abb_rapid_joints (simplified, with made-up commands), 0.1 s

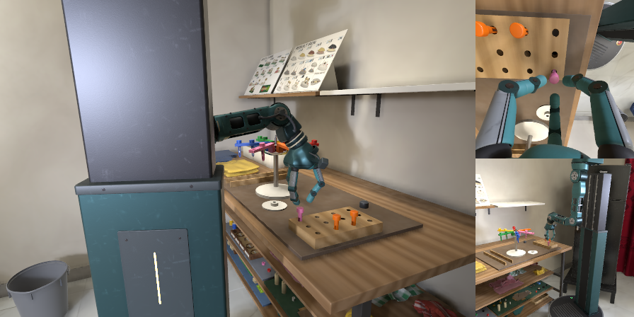R joints 73 -6 103 -18 -61 -152, 150 -323 117, 0 0 -100, 13 99 0, 32, tips 0 -25 152, 21 12 152, -21 12 152. Torso joints 839. Base. Camera -591 -144 401, 98 0 -21, -1 -100 -3
MoveAbsJ [72.7,-5.6,103.0,-17.8,-61.5,-151.6], v10, fine, tool0;
g_MoveTo 31.7;
Set_thumb [0.0,-24.8,152.4];
Set_index [20.6,11.9,152.2];
Set_middle [-20.6,11.9,151.9];
Set_torso [838.5];
Set_base [0.0,0.0,0.0];

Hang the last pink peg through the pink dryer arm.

MoveAbsJ [72.5,-5.7,102.2,-18.2,-60.5,-151.1], v40, fine, tool0;
g_MoveTo 31.8;
Set_thumb [0.0,-24.7,152.5];
Set_index [20.4,11.7,151.7];
Set_middle [-21.0,12.0,151.9];
Set_base [-0.3,0.0,0.0];
